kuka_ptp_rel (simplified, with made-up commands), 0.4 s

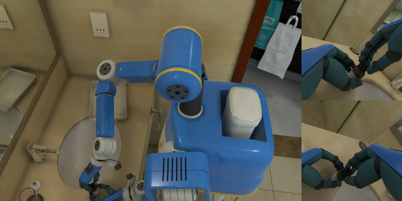R joints 70 28 -94 110 29 -56 72, 423 105 91, 0 0 -100, 70 71 0, 13, tips 11 34 124, 26 64 126, 7 60 126. L joints -12 26 -55 104 100 66 4, 419 115 48, 89 -40 -21, -41 -91 0, 24, tips 15 -24 125, 21 -63 125, 4 -63 125. Torso joints 638. Base. Camera 106 561 1274, 8 -63 -78, -99 -12 0

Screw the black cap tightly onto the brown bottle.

R: GRIP(0.0)
R: SET_thumb({thumb_x 0.9, thumb_y 4.6, thumb_z -1.4})
R: SET_index({index_x -0.5, index_y -2.0, index_z -0.3})
R: SET_middle({middle_x -1.0, middle_y -3.5, middle_z -1.0})
L: GRIP(9.5)
